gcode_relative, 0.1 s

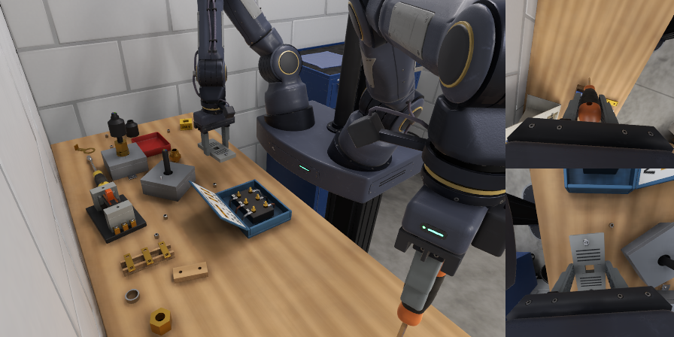R 324 -169 931, 0 0 -100, 100 5 0, 56. L 487 539 1144, 0 0 -100, -98 -21 0, 33. Base. Camera 762 628 1425, -49 -69 -53, -81 58 0

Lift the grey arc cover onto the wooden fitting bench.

T1 G91 G1 X-1.0 Y-1.0 Z-10.6 A0.0 B0.0 C0.0 S46.7
T2 G91 G1 X0.0 Y0.0 Z0.0 A0.0 B0.0 C0.0 S0.2
